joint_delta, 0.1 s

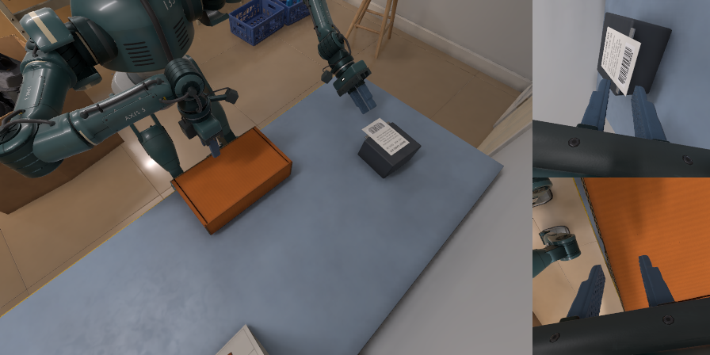R joints 96 29 -85 107 94 -95 -9, 418 -69 915, 6 1 -100, 100 -4 6, 40. L joints 72 76 -84 106 28 -28 -28, 592 370 887, 90 -10 -42, -42 5 -91, 26. Torso joints 283. Base. Camera 815 -220 1476, -37 31 -88, 66 75 -1

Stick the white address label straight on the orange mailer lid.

L308467646481197534718500 B500500500
